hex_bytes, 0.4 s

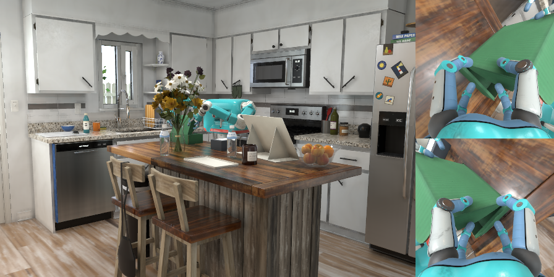R -289 249 3139, 37 71 -59, -38 70 60, 59, tips 0 -36 123, 36 0 123, 0 36 124, -38 0 123. L -125 250 2957, -56 70 44, -55 -71 44, 59, tips 0 37 123, 36 0 123, 0 -35 123, -38 0 123. Base. Camera 1340, 0 12 99, 100 0 0

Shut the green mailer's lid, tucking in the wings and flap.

6DE85B8188008008008D780080080080080080080080080081E8008036C87938137FE80C7E88D28007E881180080080080080080080F800800800800800
